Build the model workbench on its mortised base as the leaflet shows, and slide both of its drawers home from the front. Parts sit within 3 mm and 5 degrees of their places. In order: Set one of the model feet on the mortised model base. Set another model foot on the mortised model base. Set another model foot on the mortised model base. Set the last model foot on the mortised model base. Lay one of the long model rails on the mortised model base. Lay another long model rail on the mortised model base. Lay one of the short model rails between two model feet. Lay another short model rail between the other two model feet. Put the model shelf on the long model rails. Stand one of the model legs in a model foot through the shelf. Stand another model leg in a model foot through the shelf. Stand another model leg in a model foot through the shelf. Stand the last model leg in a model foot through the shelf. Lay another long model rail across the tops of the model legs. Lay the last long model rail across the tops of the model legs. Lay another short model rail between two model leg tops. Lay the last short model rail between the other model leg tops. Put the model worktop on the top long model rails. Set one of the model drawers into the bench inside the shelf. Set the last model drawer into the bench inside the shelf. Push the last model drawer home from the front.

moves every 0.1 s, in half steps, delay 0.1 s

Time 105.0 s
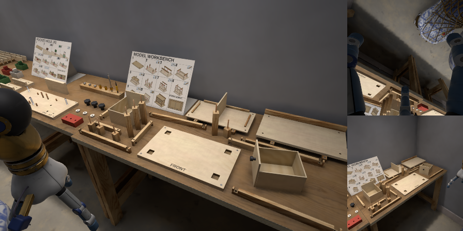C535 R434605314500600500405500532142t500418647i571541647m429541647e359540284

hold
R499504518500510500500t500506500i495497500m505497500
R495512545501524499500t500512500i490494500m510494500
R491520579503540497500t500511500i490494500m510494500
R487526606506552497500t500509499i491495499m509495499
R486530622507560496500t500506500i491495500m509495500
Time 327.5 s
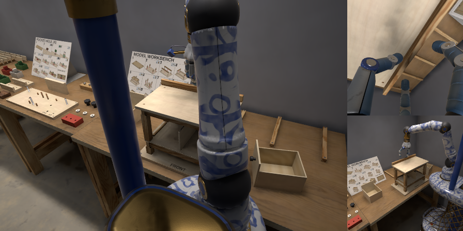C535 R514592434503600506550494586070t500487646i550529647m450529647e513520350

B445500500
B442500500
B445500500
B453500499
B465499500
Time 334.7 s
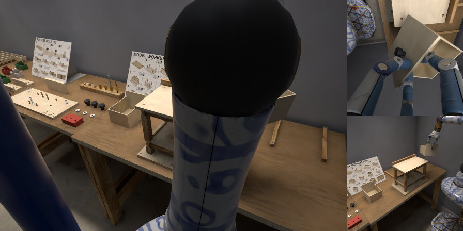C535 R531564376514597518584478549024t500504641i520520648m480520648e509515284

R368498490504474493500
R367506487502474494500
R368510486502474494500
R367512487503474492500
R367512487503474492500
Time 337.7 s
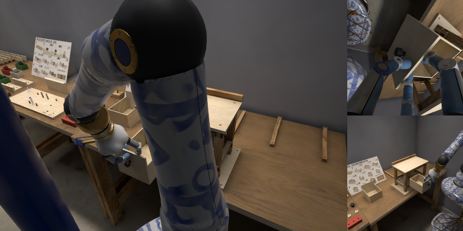C535 R457621369518593532546464581025t500504641i520520648m480520648e495516304

R528508545
R532504554
R534502561
R537500565
R540500567
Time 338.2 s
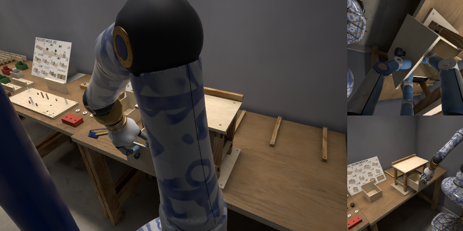C535 R465622382517593531546464581025t500504641i520520648m480520648e494517311

R541498565e493508529
R538500563
R532500557
R527502546
R519502534
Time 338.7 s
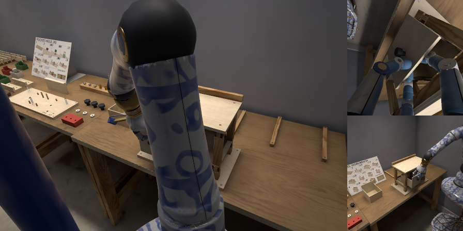C535 R474623399517593531546464581025t500504641i520521648m480520648e493520319

R511502517
R504498505
hold
hold
Rt500489507i510506500m491505500
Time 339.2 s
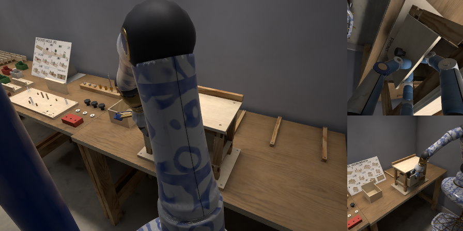C535 R476623402517593532546464581025t500504641i520520648m480520648e493520321

Rt500476512i510504500m490505500
Rt500485506i510499498m489499499
R500502500t500489502i510500499m489500499
Rt500493500i506499499m494499499
Rt500498499i505500500m499500500
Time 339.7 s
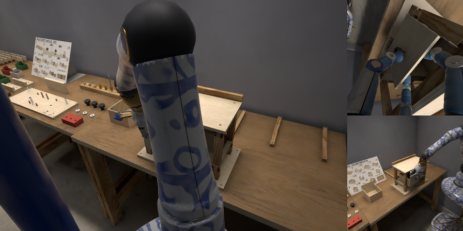C535 R476623402517593532546463581048t500485649i533522647m466522647e493520321

Rt500496501i500500501
Rt500497502
Rt500497502i498500500
Rt500499502m501500500
Rt500500502
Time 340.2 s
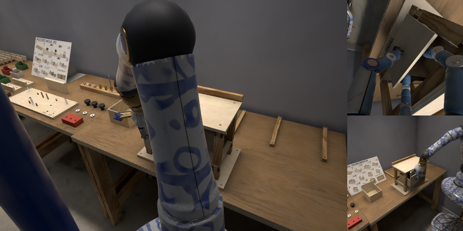C535 R476623402517593532546464581049t500482651i533522647m467522647e493520320

hold
R502498501t500498502
R500482500507500497500t500496501
R497468493513502492500t500495500
R488476475520502487500t500500497
